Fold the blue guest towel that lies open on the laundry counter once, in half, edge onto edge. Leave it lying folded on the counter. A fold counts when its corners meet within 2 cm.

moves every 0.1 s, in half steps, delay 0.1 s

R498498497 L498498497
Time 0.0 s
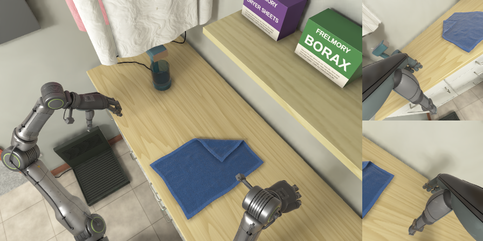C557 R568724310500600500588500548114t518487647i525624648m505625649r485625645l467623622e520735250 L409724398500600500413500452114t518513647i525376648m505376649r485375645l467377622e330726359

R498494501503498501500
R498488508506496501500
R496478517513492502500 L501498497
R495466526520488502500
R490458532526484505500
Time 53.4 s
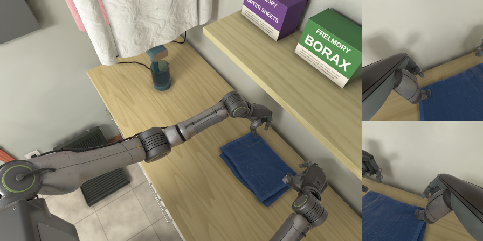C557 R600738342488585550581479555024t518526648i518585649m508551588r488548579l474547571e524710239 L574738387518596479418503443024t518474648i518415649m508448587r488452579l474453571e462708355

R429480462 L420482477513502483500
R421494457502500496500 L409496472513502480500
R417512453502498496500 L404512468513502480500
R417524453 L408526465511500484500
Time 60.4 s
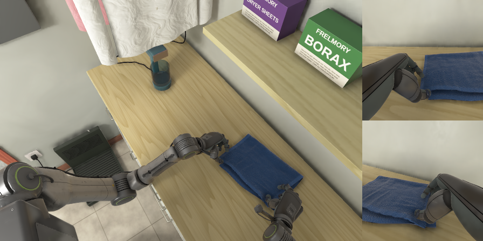C557 R581753325491584553580474554024t518527648i518585649m508551588r488548579l474547571e505736226 L534752366541589480453502412024t518474649i518415649m508448588r488452579l474453571e429747329

L499498498
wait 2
L501500497
L500502496500498500500
Rt497497499 L499506494501494497500
L497510492501492497500
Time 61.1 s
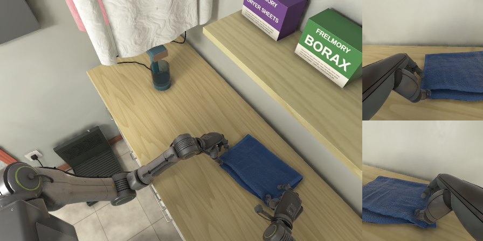C557 R581753325491584553580474555024t518527648i518585649m508551588r488548579l474547571e505736226 L535752366541589480453502412024t518474649i518415649m508448588r488452579l474453571e429748328

L497510492501492497500
L499508491499494498500
L500508493
Rt498498501 L501508494
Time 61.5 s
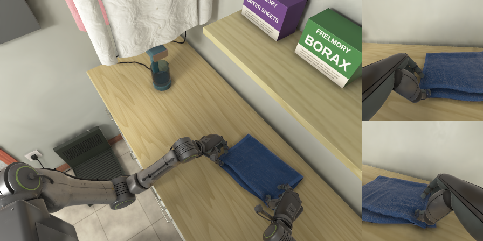C557 R581753325491584553580474555024t518526647i518585649m508551588r488548579l474547571e505736226 L534754365543588482457502410024t518474649i518415649m508448588r488452579l474453571e428749325

L501506497
L501504497
L501504497
L502504496
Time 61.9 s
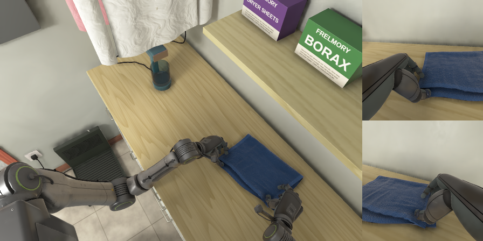C557 R581753325491584553580474555024t518527648i518585649m508551588r488548579l474547571e505736226 L535755365543588482457502410024t518474649i518415649m508448588r488452579l474453571e428749324

L502504496
Lt500500499
L501504497
hold
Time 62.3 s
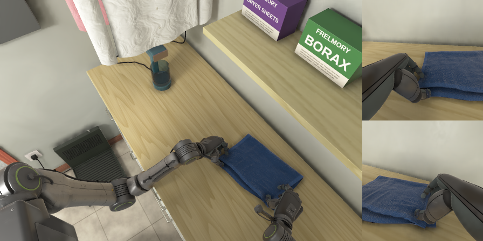C557 R581753325491584553580474555024t518527648i518585649m508551588r488548579l474547571e505736226 L535756364543588482457502410024t518473648i518415649m508448588r488452579l474453571e428749324

hold
Rt498498501
hold
Lt499500500
L499502498500498500500i500503499
L498502497500496500500t500496501i500506500
L496502493501492497500t500496500i500505500
L495502492501490497500t500496500i500504500
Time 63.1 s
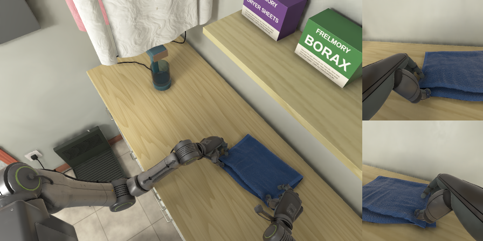C557 R581753325491584553580474555024t518527648i518585649m508551588r488548579l474547571e505736226 L535756364544588482459502409020t519471648i518419649m508448588r488452579l474453571e428749323

Rt498497500 L492502491501490497500t500495500i500505500
L493502493499490498500t499496500
L495502492500492500500t499496500
R499502498 L496502493500494500500t500491498i501510497m500500499r500500498l501500499
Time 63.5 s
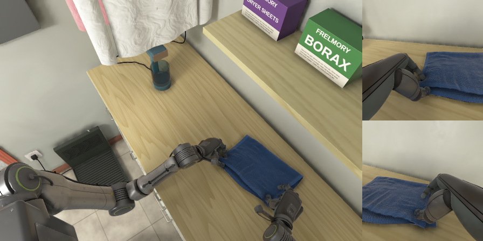C557 R581753325491584553580474555024t518527648i518585649m508551588r488548579l474547571e505736226 L534756363546588484464502407013t519466648i518423650m508448588r488452579l474453571e428750319

L497502495500496500500t501482495i503519494m500500496r500500496l501500497
Li502518494
Lt500493498i501507498m500500496r500500496l501499497
Rt497497500 Lt499498500i500502500m500500496r500500497l501499497
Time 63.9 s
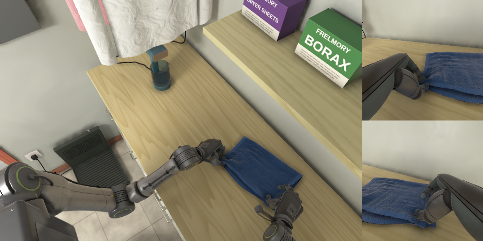C557 R581753325491584553580474555024t518527648i518585649m508551588r488548579l474547571e505736226 L534756362546588485466502406000t520457646i520434646m508448584r488452575l475453567e428750318

Lt499500500i500500501m500500496r500500497
Lt499501501i500499501m500500496r500500497l500500497
Lt499501501m500500497r500499497
Lt499502501i499498501m500500499l500499499
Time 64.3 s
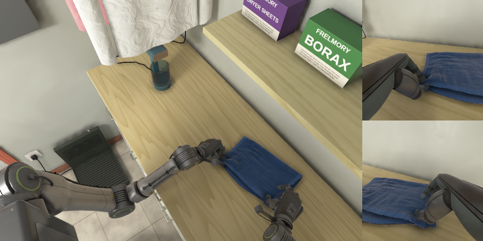C557 R581753325491584553580474555024t518527648i518585649m508551588r488548579l474547571e505736226 L534756363546588485466502406000t519458647i520433648m508448579r489452571l475452564e428750318

Lm500500502r499499501l500500501
L499498498507502496500t499503501i500498501
L500496500515508490500t499505501i500495501m500500503r500500504l500500502
L500496500525512484500t499508501i499491501m500500503r500500504l500501502
Rt497498500 L501494502531516481500t499509500i499491500r500500504
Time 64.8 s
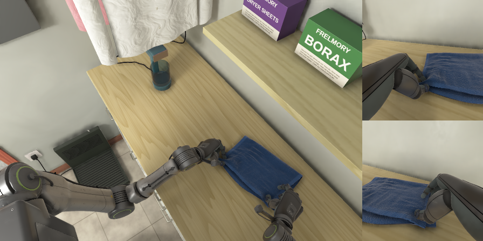C557 R581753325491584553580474555024t518527648i518585649m508551588r488548579l474547571e505736226 L534755363548587488464508407004t519460648i519428649m508448582r488451573l474452565e426752316

L501494502531516478500t499508500i499494500m499500503l500500502
L503494501530516479500t498507501r500500503l501500502
L500496500523512484500t498506501m500500503
R502502496 L500496500m500500503l500500502
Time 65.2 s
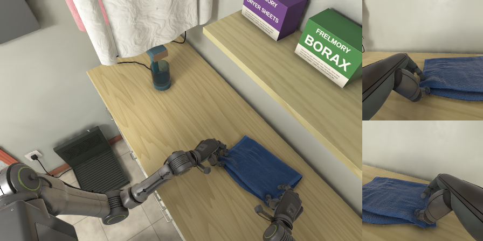C557 R581753325491584553580474555024t518527648i518585649m508551588r488548579l474547571e505736226 L535754364557582498457528414016t519468648i518421649m507448585r488451577l474453568e420755312

R506502494 L500500500r500501501l500500502
R511502491t497497500 Lm500500502l500500502
R514502489 L502502499502500499500t498501500
R519502488
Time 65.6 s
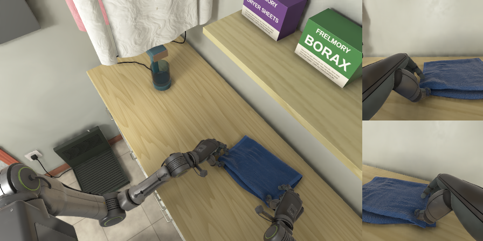C557 R582753325491584553580474555024t518526648i518585649m508551588r488548579l474547571e506736225 L535754364559580500456532416018t519470648i518420649m508448588r488452579l474453570e419755311

R522502486 Lt497500500
R522502486
R521502485
R518502487t495500500
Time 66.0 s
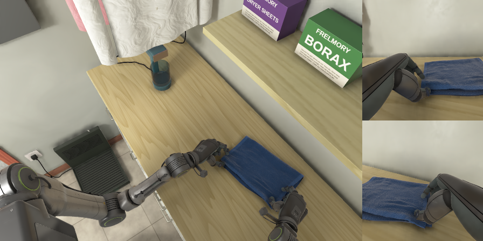C557 R586753323491584554580474555025t519525648i518585649m508551588r488548579l474547571e509734223 L535754364560580500457532416017t519469648i518420649m508448588r488452579l474453570e419755311

R516502488
R511502491 Lt496500500
R507502493t494500499
hold
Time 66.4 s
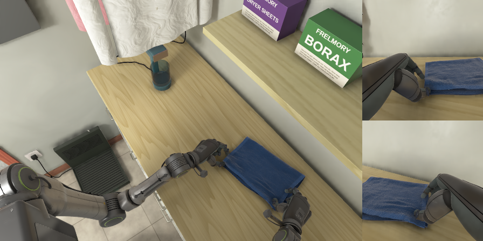C557 R588753321491584554580474554025t519526648i518585649m508551588r488548579l474547571e510734222 L535754364560580500457532416017t519469648i518420649m508448588r488452579l474453570e419755311

Rt494500499 Lt496500500
hold
Lt496500500
hold
Rt495500501 L498500501498500501500t498498500i500502500
L497502499492498505500t499495500i500505500
Rt494500501 L498502497480494510500t499495500i500506500
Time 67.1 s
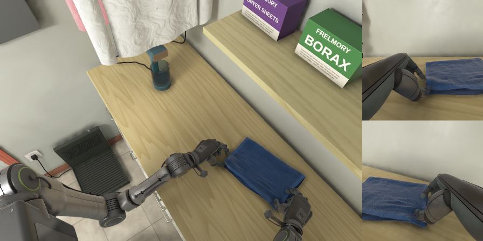C557 R588753321491584554580474554024t518527648i518585649m508551588r488548579l474547571e511734222 L535754364559580500457532416014t519467648i518421649m508448588r488452579l474453570e419755312

L498502497473490514500t499495500i500506500
L497500495469488515500t499499500i500502500
Rt495500499 L495500496472490512500t500489497i502512497m500500498r500500498l501500499
L495500496476494510500t501480494i503520493m500500496r500500496l501500497
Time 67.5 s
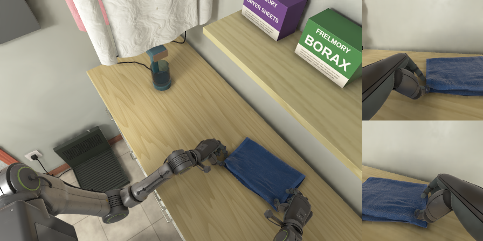C557 R588753321491584553580474554024t517527649i518585649m508551588r488548579l474547571e511734222 L535755363554584490460515410006t519462648i518427649m508448588r488452579l474453570e423753316

L498498497484506508500
L502498499492518505500t499507503i498491503m500500502r500500502l500500502
L504498500497532502500t499509503m500500503r500500503l500500502
Rt497498500 L504498500498532501500l500500502
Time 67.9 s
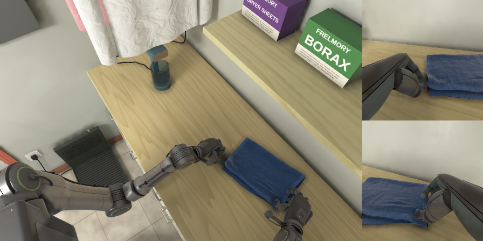C557 R588753321491584553580474554023t517528648i518585649m508551588r488548579l474547571e511734222 L534755362549585481456505410000t518455647i519435648m508448587r488453577l475453569e424751323

hold
Rt497497500 L502496499500510500500t500501500
L501498497i500499500
R498502497t498497500
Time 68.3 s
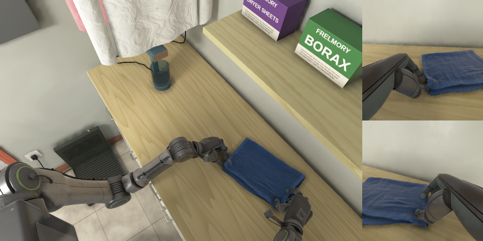C557 R588753321491584553580474555023t517528648i518585649m508551588r488548579l474547571e511734222 L535755362546585474445505416004t518460648i519429649m508448588r488453578l475453570e423750327

hold
hold
R499498498
Rt498496500
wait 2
Rt499497501
Lt500502500i500498500
L498496497497500502500t500505500i499495500
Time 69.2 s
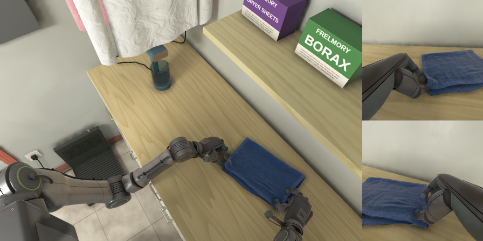C557 R589753321491584553580474555024t517527648i518585649m508551588r488548579l474547571e511734222 L535755362546585474445505417004t518460648i519429649m508448588r488453578l475453570e423750327

L499496494493500504500t500508500i499491500
L499494494492500505500t500510500i499489500
L496496493490500506500t500509500i500491500
L496494493490500506500
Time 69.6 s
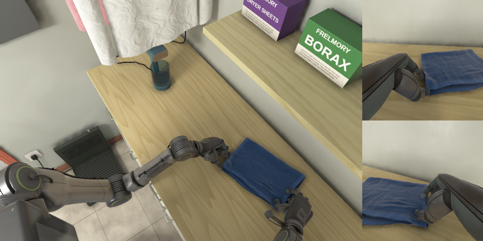C557 R589753321491584553579474555024t517527648i518585649m508551588r488548579l474547571e511734222 L535755361544585471445500416020t518471648i518417649m508448588r488453578l475453570e424749329

Rt500497501 L496494493492502505500
L496494493493502504500
Rt500497500 L495496492
L493498493
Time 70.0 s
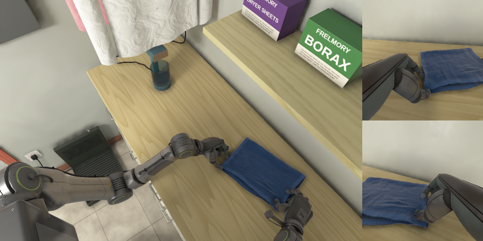C557 R589753321491584553579474555024t518527648i518585649m508551588r488548579l474547571e511734222 L534754360542585467445495417024t518473648i518415649m508448588r488453578l475453570e425749331

L495498492
hold
hold
hold
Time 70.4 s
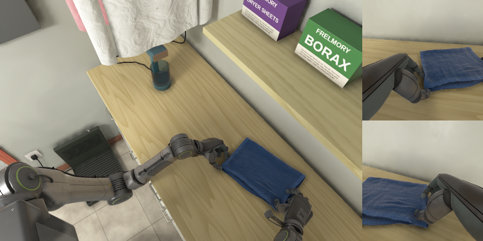C557 R589753321491584553579474555024t518526648i518585649m508551588r488548579l474547571e511734222 L534754359541585467445494417024t518473648i518415649m508448588r488453578l475453570e425749330

R497496499t499494500i500503500 L495496503t500501500i499499500
R497490499t499490500i500506500 L493494507t500505500i499495500
R499482498t499485500i499509500 L489488512t500508500i500492500
R498474497t500483500i500510500 L485480514t500510500i500490500
R500466493t500482499i500511500 L482470516502500499500t500511500i500490500
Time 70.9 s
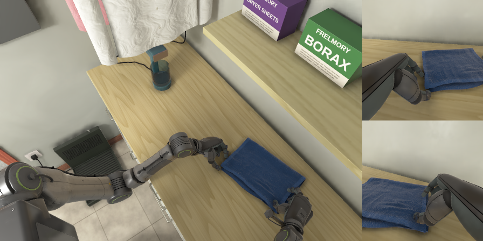C557 R589751321491584553580474555043t517513648i518595649m508552588r488548579l474547571e511733222 L532753361541585467445494417035t517481648i518407649m508448588r488453578l475453570e424749332

R498456489t500484499i500511500 L479460515502502499500t500511500i500489500
R498446485t500493500i500511500 L475448513504504500500t500511500i500489500
R495438477t500497501i500510500 L471440511504508500500t500511500i500489500
R493432469t500497501i500510500 L466430507507510500500t500511500i500490500
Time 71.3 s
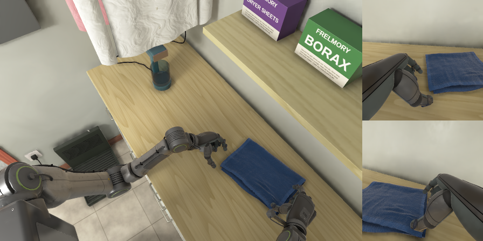C557 R588743319492584553580473554064t517499648i518609650m508552588r488548579l474547571e512733221 L528745364541585468443496418057t518495648i518393650m508448588r488453578l475453570e422747338

R489428460t500493501i500510500 L460426504507512500500t500511500i500490500
R484428451t500491499i500510499 L454424498510514501500t500511499i500493500
R480430442t500492498i500508498 L449426494510516501500t501510498i501490498
R476436435 L443430488510516501500
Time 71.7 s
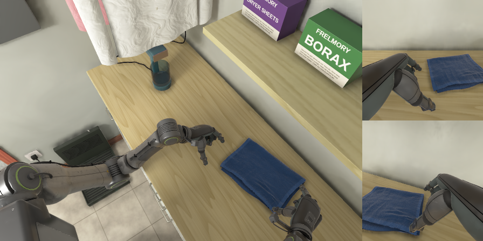C557 R586731312492584553580473554079t517490647i518622649m508552588r488548579l474547571e515733217 L521733364539587469437500422077t518509647i518381649m508448588r488453578l475453570e420744347

R473444434 L441436485510516501500i500495499
R473452434t501499500 L440446483509514499500t500502500
R474458439 L444456483509514499500
R476468447 L450468484507512500500
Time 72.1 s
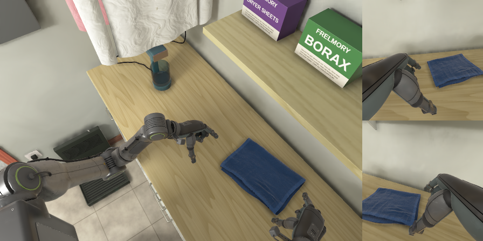C557 R582723301492584554580473554083t518487647i518623648m508552588r488548579l474547571e516735209 L511724362537588471431505428084t518513647i518376648m508448588r488453578l475453570e415741355

R480476456 L460476485506512501500
R484484467 L469484488504508502500
R489488479 L479488492503506501500
R493494488
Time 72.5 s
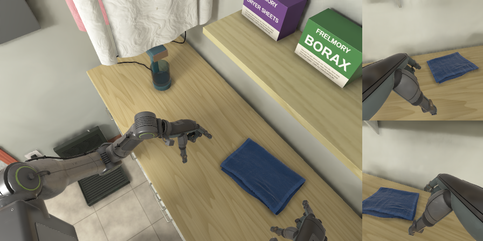C557 R579720295492584553580473554083t518487647i518623648m508552588r488548579l474547571e517735204 L506721360535590472427507432083t518513647i518376648m508448588r488453578l475453570e411740359

hold
hold
hold
hold
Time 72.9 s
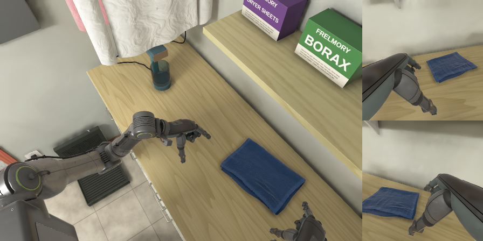C557 R579719294492584553579473555083t518487647i518623648m508552588r488548579l474547571e517735204 L505720360535590472427507432083t518513647i518376648m508448588r488453578l475453570e411739359

hold
hold
hold
hold
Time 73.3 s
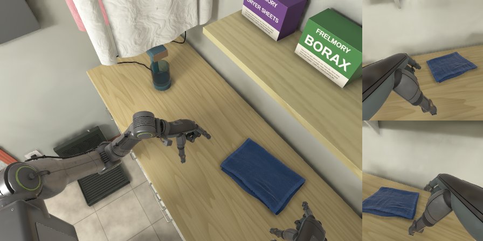C557 R579719294491584553579473555083t518487647i518623648m508552588r488548579l474547571e517735204 L505720360535590472427507432083t518513647i518376648m508448588r488453578l475453570e411739359

hold
hold
hold
hold
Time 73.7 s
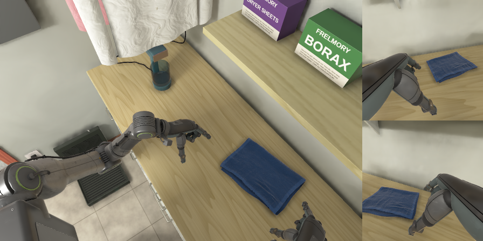C557 R579719294491584553579473555083t518487647i518623648m508552588r488548579l474547571e517735204 L505720360535590472427507432083t518513647i518376648m508448588r488453578l475453570e411739359

done
